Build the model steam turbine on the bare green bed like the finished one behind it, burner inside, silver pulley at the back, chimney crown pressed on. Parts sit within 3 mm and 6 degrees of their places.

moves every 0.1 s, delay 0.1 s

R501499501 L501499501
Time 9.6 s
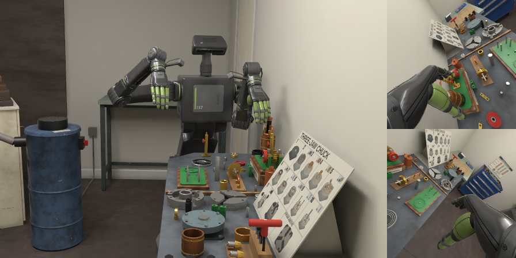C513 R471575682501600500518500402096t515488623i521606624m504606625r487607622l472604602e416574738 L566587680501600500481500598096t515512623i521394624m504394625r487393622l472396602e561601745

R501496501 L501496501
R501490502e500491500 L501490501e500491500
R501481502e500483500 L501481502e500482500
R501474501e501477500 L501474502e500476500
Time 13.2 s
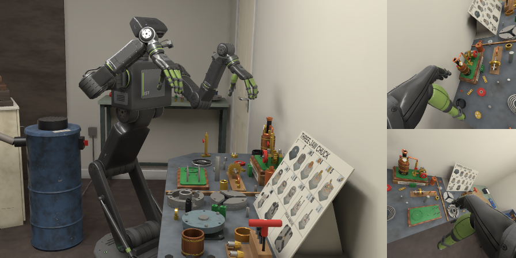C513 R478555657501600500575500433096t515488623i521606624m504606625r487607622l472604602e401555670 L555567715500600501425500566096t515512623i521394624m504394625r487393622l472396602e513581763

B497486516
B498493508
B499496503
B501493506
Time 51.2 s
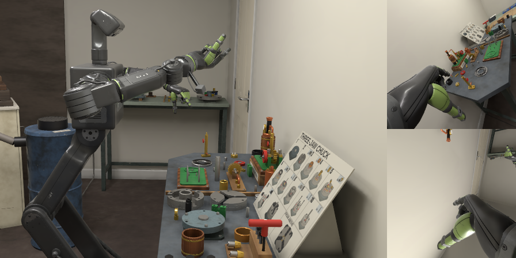C513 R526512603574433506523533592072t515488623i515605624m506544575r490540566l479539560e420554545 L489593765528592471437540567072t515512623i516395624m506457575r490460566l479461560e390554811

R510526474529503529500
R507532477528503529500e490501500
R502537479528503530500e488501499
R498542482528503531500
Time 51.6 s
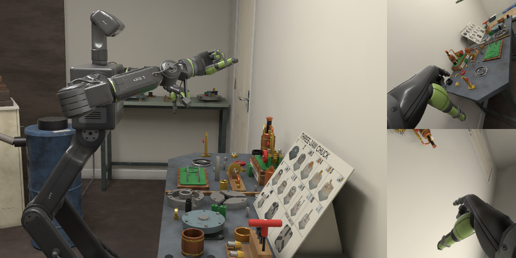C513 R532526592595474482520502598072t515488623i515605624m506544575r490540566l479539560e415553545 L489593765528592471437540567072t515512623i516395624m506457575r490460566l479461560e390554811

R492545485527503532500
R487548490526502533500
R482546494525502532500
R478543499524502531500
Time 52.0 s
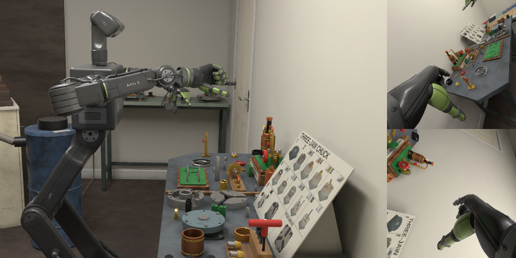C513 R528548586593529479529476593072t515488623i515605624m506544575r490540566l479539560e409552545 L489593765528592471437540567072t515512623i516395624m506457575r490460566l479461560e390554811

R474539503523501529500
R472533506522500527500e490506500
R472527509520499525500
R472521511519499523500
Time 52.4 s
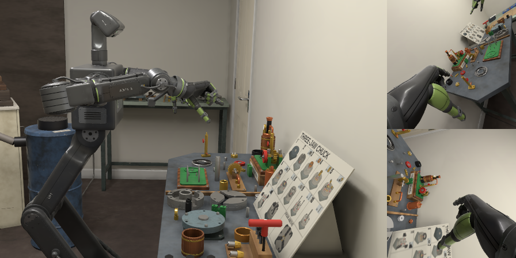C513 R516566588571570494543463582072t515488623i515605624m506544575r490540566l479539560e403552546 L489593765528592471437540567072t515512623i516395624m506457575r490460566l479461560e390554811

R473518511517499522500
R474513511515498519500
R476509510513498516500
R479506509512498514500
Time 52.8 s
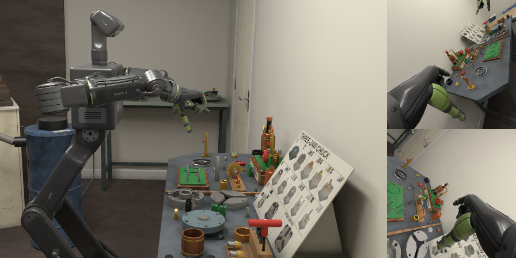C513 R503574593547587514553459574072t515488623i515605624m506544575r490540566l479539560e399552546 L489593765528592471437540567072t515512623i516395624m506457575r490460566l479461560e390554811

R482504509510498512500
R485503507508498510500
R489502505506498508500
R493500504505499506500
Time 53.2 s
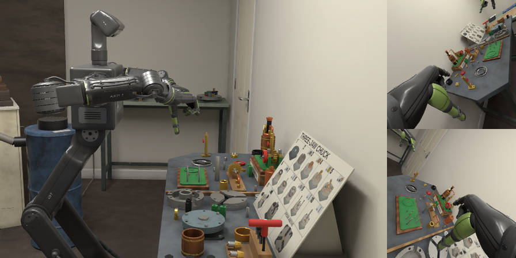C513 R495576597531591527558459570072t515488623i515605624m506544575r490540566l479539560e396552547 L489593765528592471437540567072t515512623i516395624m506457575r490460566l479461560e390554811

R495500503
R498500501501500501500
hold
hold
hold
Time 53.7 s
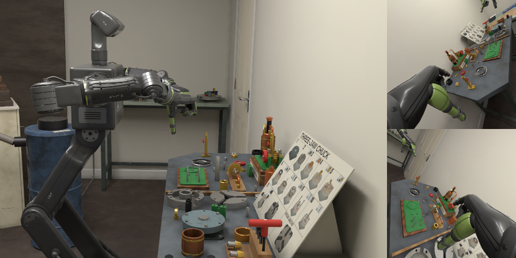C513 R493576598527591531560459569072t515488623i515605624m506544575r490540566l479539560e396551547 L489593765528592471437540567072t515512623i516395624m506457575r490460566l479461560e390554811

hold
R500498500
hold
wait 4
R501509500
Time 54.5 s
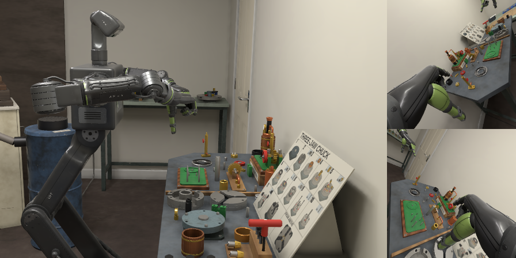C513 R493576598527591531560459569072t515488623i515605624m506544575r490540566l479539560e396551547 L489593765528592471437540567072t515512623i516395624m506457575r490460566l479461560e390554811

R501519500
R500526500
R500528500
R500526500
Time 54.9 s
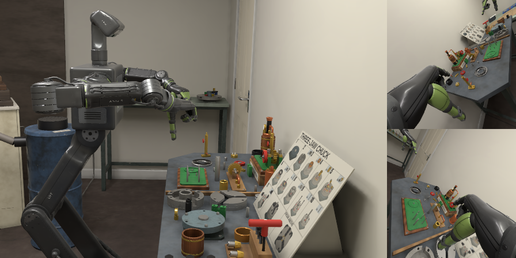C513 R493583598527591531560459569072t515488623i515605624m506544575r490540566l479539560e395551547 L489593765528592471437540567072t515512623i516395624m506457575r490460566l479461560e390554811

R500521500
R500515500
R500509500
R500504500
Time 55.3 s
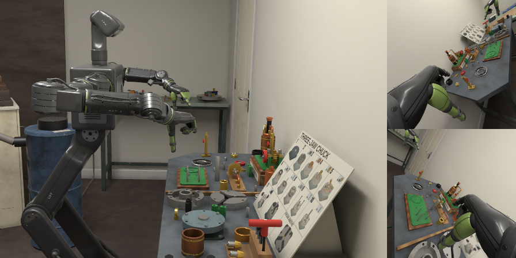C513 R493592598527591531559459569072t515488623i515605624m506544575r490540566l479539560e396552547 L489593765528592471437540567072t515512623i516395624m506457575r490460566l479461560e390554811

hold
hold
hold
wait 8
L501488499t500492502i500507502
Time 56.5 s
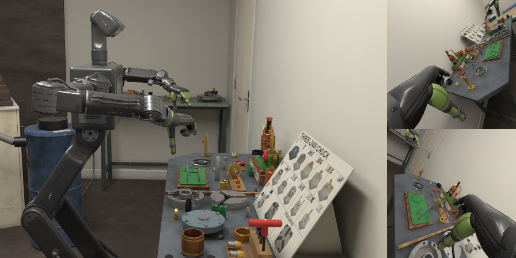C513 R493593598527591531559459569072t515488623i515605624m506544575r490540566l479539560e396552547 L489593765528592471437540567072t515512623i516395624m506457575r490460566l479461560e390554811

L504478495500501500500t500488501i500511501
L514481483502504499500t500488501i500511501
R500500500 L525489470505506499500t500489500i500512500
L533497461507508499500t499489500i499511500
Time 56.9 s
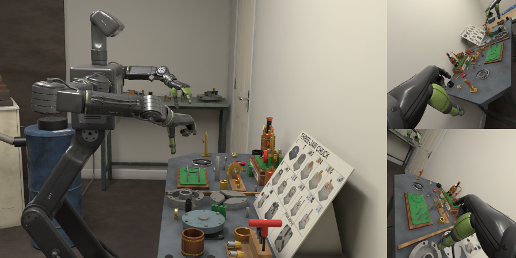C513 R493593598527591531559459569072t515488623i515605624m506544575r490540566l479539560e396552547 L491587762527592471439540569056t515501625i516405625m506457575r490460566l479461560e394554812

L535501458507509499500t500496500i500505500m500500499
L535503458506509499500t500485500i500514500m500500497r500500498l500499498
L534503458506508498500t500498500i500503500m500500499r499500500l501500500
L533503459507508498500t501486499i501514499m500500498r500500499l500500499
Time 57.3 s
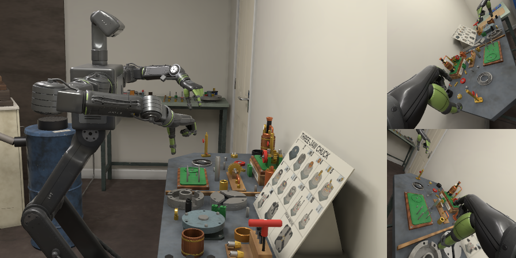C513 R493593598527591531559459569072t515488623i515605624m506544575r490540566l479539560e396552547 L506587745525594477449533580041t515492625i515416626m506457574r490460565l479461559e419556813

L533502459507509498500t500503500i500496500m500500502r500500501l500500501e559500480
L533502458507509498500r500500501e557497475
L533503458507509498500e554496471
L533504459507509498500
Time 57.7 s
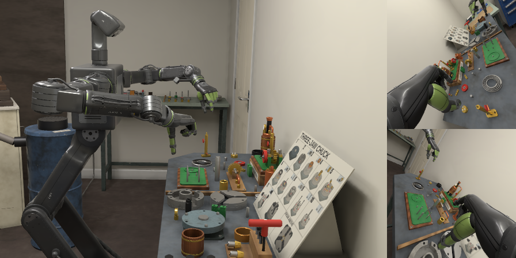C513 R493593598527591531560459569072t515488623i515605624m506544575r490540566l479539560e396552547 L522588728524596484461525589034t515487625i515420626m506457574r490460565l478461559e445556805

L533503459507509498500
L532502459507508498500
L532502459507508498500
L532503460507509498500
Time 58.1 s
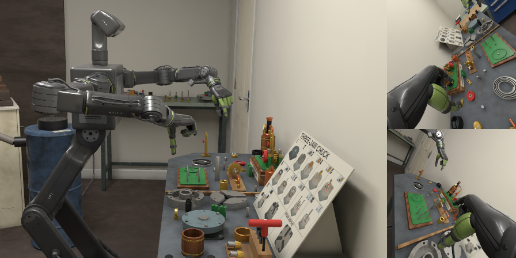C513 R494594598527591531560459569072t515488623i515605624m506544575r490540566l479539560e396552547 L537590711524597491473515595038t515490625i515417626m506457575r490460566l478461559e467555789

L532503460506509498500e533495446
L530502462506508498500
L527502466506507498500
L522502473505506498500
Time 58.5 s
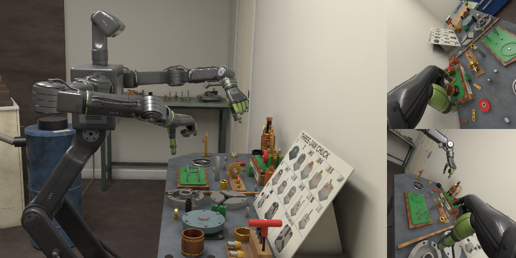C513 R494594597527591531560459569072t515488623i515605624m506544575r490540566l479539560e396552547 L552592694524597498486506599038t515490625i515417626m506457575r490460566l478461559e482554766

L518501479503505498500
L512500486502503499500
L507500492502502499500
L503499497
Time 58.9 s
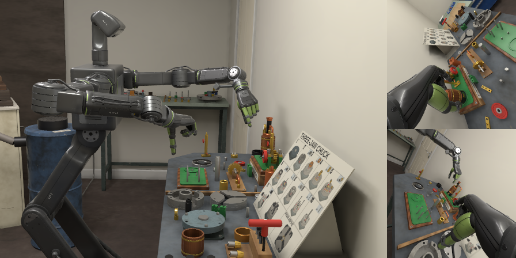C513 R494594597527591531559459569072t515488623i515605624m506544575r490540566l479539560e395552547 L560593684525597501494500600038t515490625i515417626m506457575r490460566l478461559e487553748

hold
hold
hold
hold
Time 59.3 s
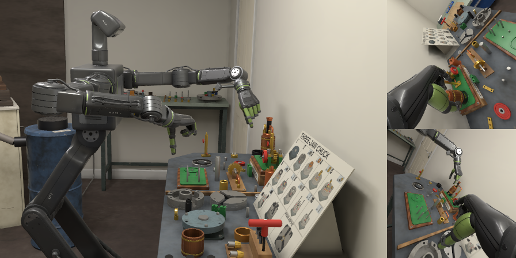C513 R494594598527591531559459569072t515488623i515605624m506544575r490540566l479539560e395552547 L561593683526596502495499600038t515490625i515417626m506457575r490460566l478461559e488553746

L498499502
hold
hold
hold
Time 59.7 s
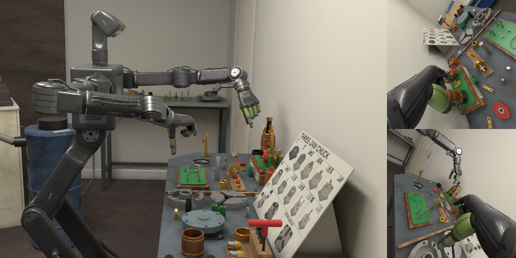C513 R494594597527591531559459569072t515488623i515605624m506544575r490540566l479539560e395552547 L561593683526596502495499600038t515490625i515417626m506457575r490460566l478461559e488553746

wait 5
B499495499
B498483498
B496471497
L498498495 B495464497
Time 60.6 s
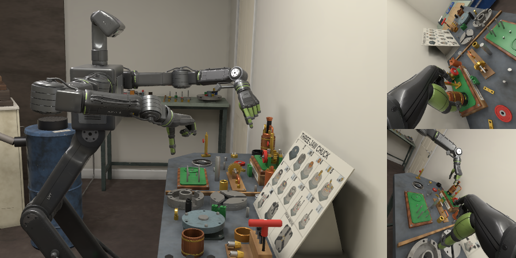C513 R493593595527591530560460569072t515488623i515605624m506544575r490540566l479539560e395552544 L561593680526597501495500600038t515490625i515417626m506457575r490460566l478461559e487553743

B495467497
B497477498
hold
hold
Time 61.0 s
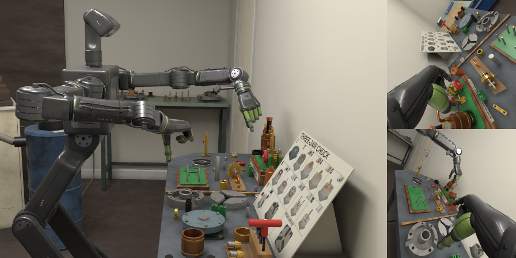C513 R490594577527591531560458568072t515488623i515605624m506544575r490540566l479539560e392552531 L559593662527596503496498600038t515490625i515417626m506457575r490460566l478461559e486553729

hold
hold
hold
R498500493501500500500
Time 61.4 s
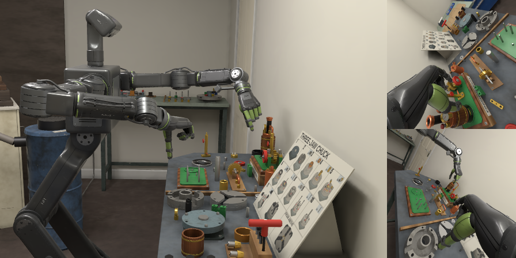C513 R491593582527591530560459569072t515488623i515605624m506544575r490540566l479539560e393552531 L560593668526597501495500600038t515490625i515417626m506457575r490460566l478461559e486553730

hold
hold
hold
hold
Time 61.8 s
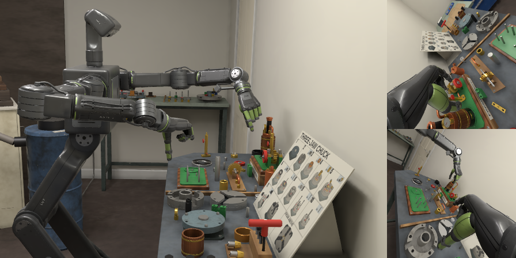C513 R491593580527591531560459568072t515488623i515605624m506544575r490540566l479539560e392552531 L559593665526596502496499600038t515490625i515417626m506457575r490460566l478461559e486553729

hold
R499499499 L498498499
hold
hold
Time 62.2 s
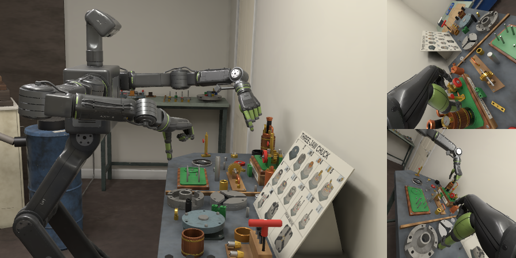C513 R491593580527591531560459569072t515488623i515605624m506544575r490540566l479539560e392552531 L559593666526596502496499600038t515490625i515417626m506457575r490460566l478461559e486553729

hold
hold
hold
hold
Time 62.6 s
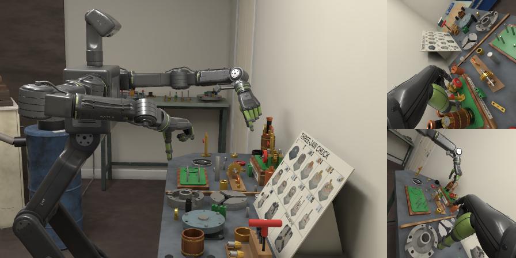C513 R491593580527591531560459569072t515488623i515605624m506544575r490540566l479539560e392552531 L559593666526596502496499600038t515490625i515417626m506457575r490460566l478461559e486553729

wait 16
L499500501
L499504500
L499523500
L499543500
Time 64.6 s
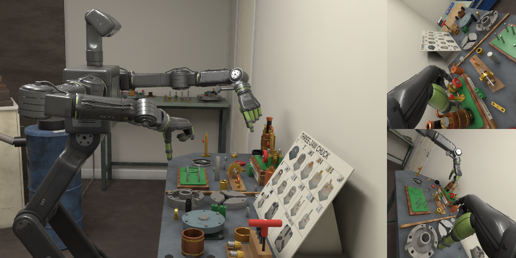C513 R491593580527591531560459569072t515488623i515605624m506544575r490540566l479539560e392552531 L559595665526596502496499600038t515490625i515417626m506457575r490460566l478461559e486553729

L500552500
L500549499
L499541499e499520493
L499533500e499514493
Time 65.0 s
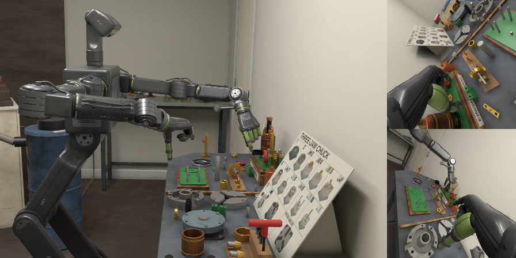C513 R491593580527591531560459569072t515488623i515605624m506544575r490540566l479539560e392552531 L560616665526597502496499600038t515490625i515417626m506457575r490460566l478461559e486565728

L499521501
L498514501
L499505501
L499501501
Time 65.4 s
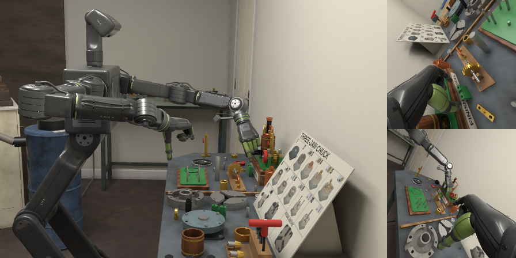C513 R491593580527591531560459569072t515488623i515605624m506544575r490540566l479539560e392552531 L560625664526596502496499600038t515490625i515417626m506457575r490460566l478461559e486569726

hold
hold
hold
hold
hold
L499498501
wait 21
L499506502
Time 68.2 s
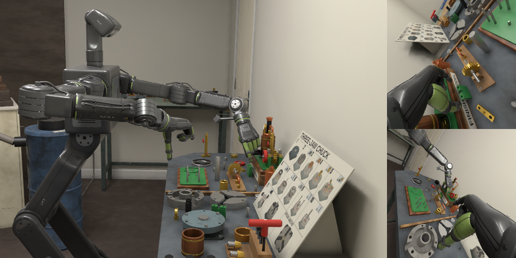C513 R491593580527591531560459569072t515488623i515605624m506544575r490540566l479539560e392552531 L560625664526596502496499600038t515490625i515417626m506457575r490460566l478461559e486570726

L499513502
L499516502
L500513502
L499510502
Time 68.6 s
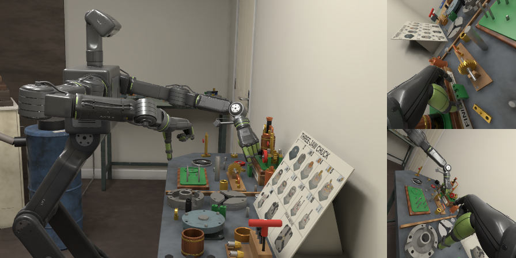C513 R491593580527591531560459569072t515488623i515605624m506544575r490540566l479539560e392552531 L560631665526597502496499600038t515490625i515417626m506457575r490460566l478461559e485572725

L498506501
L498503501
L499500501
hold
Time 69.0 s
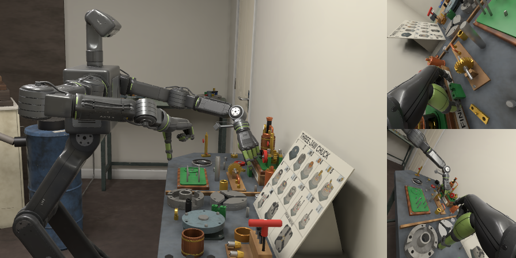C513 R491593580527591531560459569072t515488623i515605624m506544575r490540566l479539560e392552531 L560634665526596502496499600038t515490625i515417626m506457575r490460566l478461559e485574724

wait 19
Lt500498500i500502500
Lt500495500i500505500
hold
Li500505500
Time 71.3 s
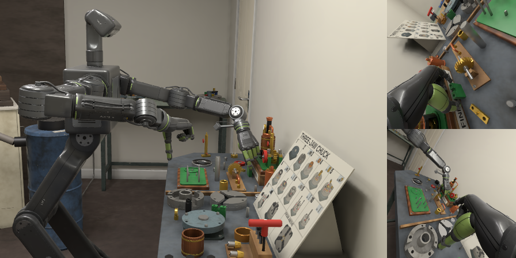C513 R491593580527591531560459569072t515488623i515605624m506544575r490540566l479539560e392552531 L560633665526596502496499600034t515487625i515420626m506457575r490460566l478461559e485574724

Lt500496500i500505500
Lt500496500i500505500
Lt500496500i500506500
Lt500495500i500506500
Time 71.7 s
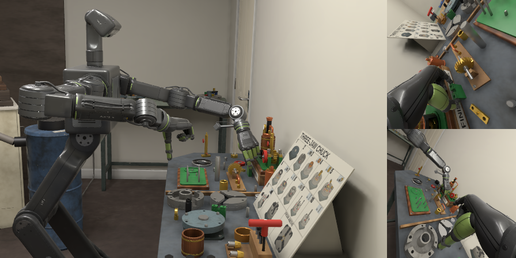C513 R491593580527591531560459569072t515488623i515605624m506544575r490540566l479539560e392552531 L560633665526596502496499600027t515483625i515426626m506457575r490460566l478461559e485574724

Lt500498499i500503499
Lt500493499i500507499m500500498r500500498l501500499
Lt501489498i501510498m500500497r500500497l501500497
hold
Lt501488498i501511498m500500497r500500497
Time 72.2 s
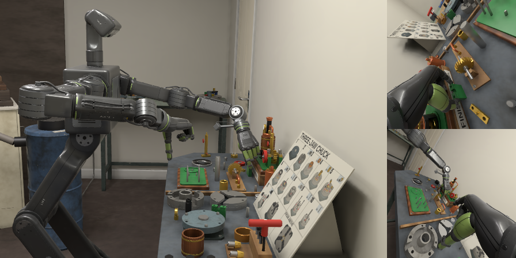C513 R491593580527591531560459569072t515488623i515605624m506544575r490540566l479539560e392552531 L560634665526596502496499600025t515482625i515427626m506457573r490460564l479461558e485574724

Lm500500497r500500497l501500498
Lm500500497l501500498
Lm500500497r500500497l500500498
Lm500500497l500500498
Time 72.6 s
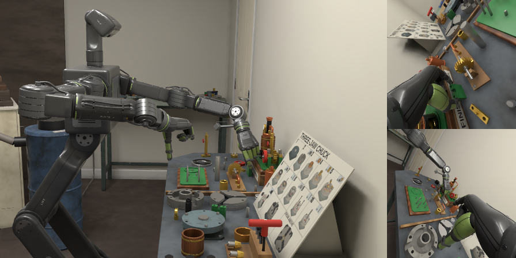C513 R491593580527591531560459569072t515488623i515605624m506544575r490540566l479539560e392552531 L560634665526596502496499600025t515481624i515427626m506456569r490460561l479461555e485574724

hold
Lt500489498m500500497r500499498l500499498
hold
hold
Lm500499498r500499498l500499499
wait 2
Lm500499499r499498499l500499499
hold
L499494501
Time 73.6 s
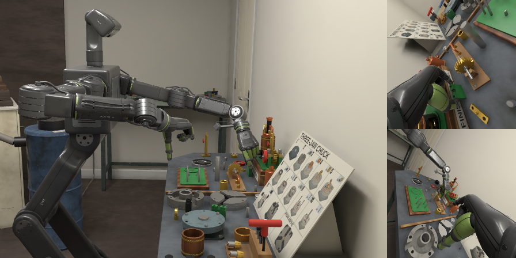C513 R491593580527591531560459569072t515488623i515605624m506544575r490540566l479539560e392552531 L560634665526596502496499600025t515481624i515427626m506455563r490458556l478459551e485574724

L499483501
L498469501
L497455500
L493448498e503472511
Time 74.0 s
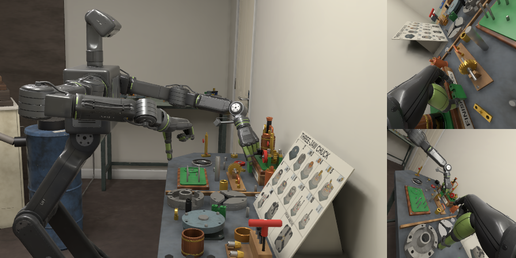C513 R491593580527591531560459569072t515488623i515605624m506544575r490540566l479539560e392552531 L560627665526596502496499600025t515481624i515427626m506455563r490457556l478458551e485571726

L484448491e502472512
L473456485e500476515
L462470478499501500500e500481514
L456483475
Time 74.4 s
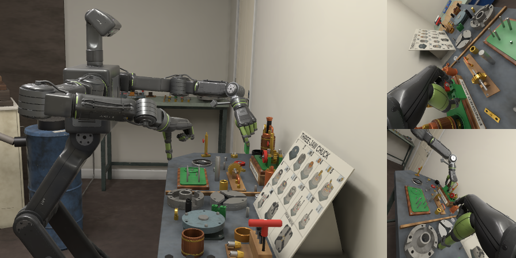C513 R491593580527591531560459569072t515488623i515605624m506544575r490540566l479539560e392552531 L554606661527596502496499600025t515481624i515427626m506455563r490457556l478458551e486560732

L452490472500501500500
L451495471500501500500
L451496471
L451496471499501501500e501488493
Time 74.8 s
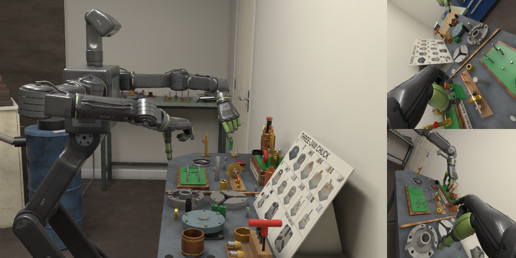C513 R491593580527591531560459569072t515488623i515605624m506544575r490540566l479539560e392552531 L535602648527596502497499600025t515481624i515427626m506455563r490457556l478458551e485555736

L451496471
L453499473500501500500
L458506476
L466514481
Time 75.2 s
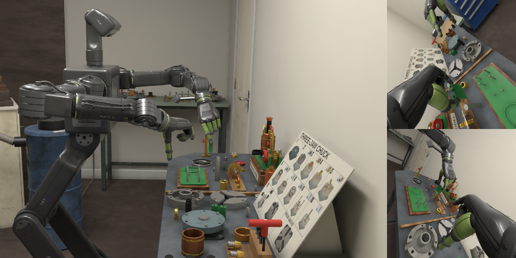C513 R491593580527591531560459569072t515488623i515605624m506544575r490540566l479539560e393552531 L515601635527596501498500600025t515481624i515427626m506455563r490457556l478458551e486550732

L481523490
L493524497
L498519501e501510496
L499511501e500504497
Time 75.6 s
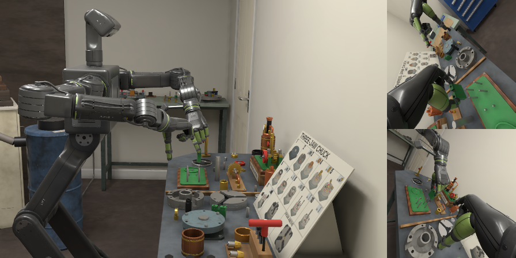C513 R491593580527591531560459569072t515488623i515605624m506544575r490540566l479539560e393552531 L506610629527596501498500600025t515481624i515427626m506455563r490457556l478458551e487554728

hold
L499500501
hold
hold
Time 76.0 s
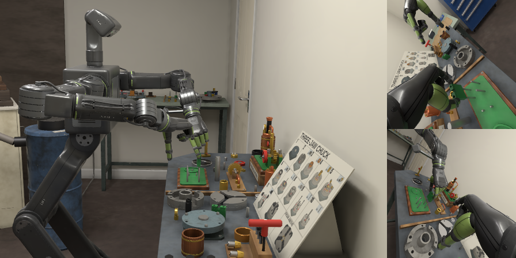C513 R491593580527591531560459569072t515488623i515605624m506544575r490540566l479539560e393552531 L506613629527596501498500600025t515481624i515427626m506455563r490457556l478458551e487555728

hold
hold
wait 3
Lt499490499i502512498
hold
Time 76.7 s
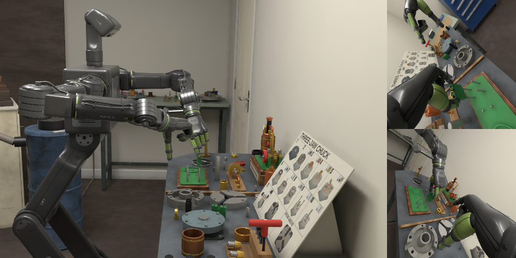C513 R491593580527591531560459569072t515488623i515605624m506544575r490540566l479539560e393552531 L506613630527596501498500600025t515481624i515427626m506455563r490457556l478458551e487555728

hold
Lt501488498i501511498
hold
hold
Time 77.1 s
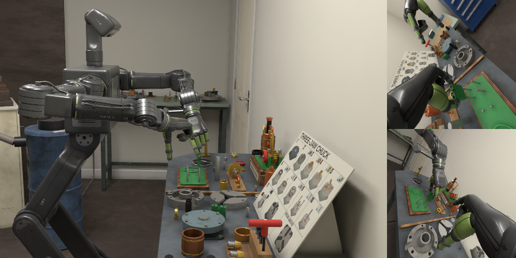C513 R491593580527591531560459569072t515488623i515605624m506544575r490540566l479539560e393552531 L506613630527596501498500600026t513482625i516428626m506455563r490457556l478458551e487555728

hold
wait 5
Lt502489499
hold
hold
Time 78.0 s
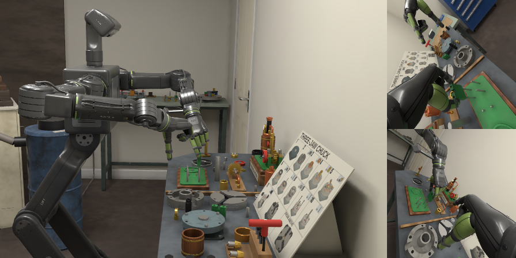C513 R491593580527591531560459569072t515488623i515605624m506544575r490540566l479539560e393552531 L506613630527596501498500600026t514482624i515428626m506455563r490457556l478458551e487555728

hold
hold
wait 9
L500502502499500499500
L500504503499501498500
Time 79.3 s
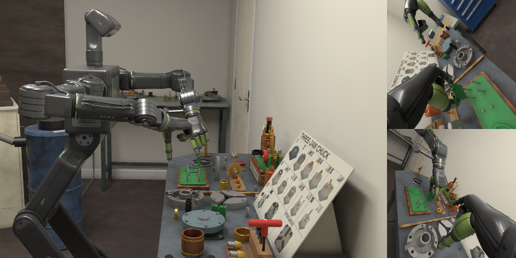C513 R491593580527591531560459569072t515488623i515605624m506544575r490540566l479539560e393552531 L506613629527596501498500600026t515482625i515428626m506455563r490457556l478458551e487555728

L500503503
hold
hold
hold
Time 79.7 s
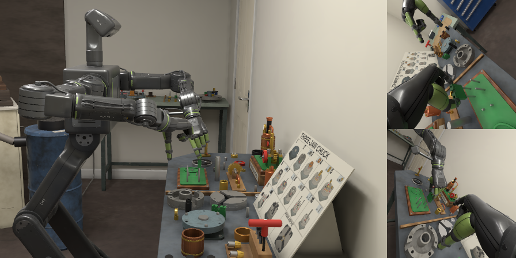C513 R491593580527591531560459569072t515488623i515605624m506544575r490540566l479539560e393552531 L507614630529596500499500600026t515482625i515428626m506455563r490457556l478458551e487556728

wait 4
Lt502488498
hold
hold
hold
